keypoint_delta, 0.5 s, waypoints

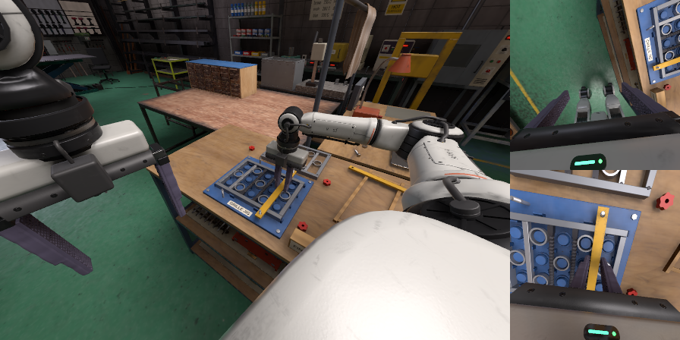R 101 451 459, 0 100 0, 82 0 -57, 26. L -190 251 149, 0 100 0, 73 0 68, 128. Base. Head -43 39. Camera 1344, 0 63 78, 100 0 0

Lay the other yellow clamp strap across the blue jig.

R531459506496499504504499499 B500500500
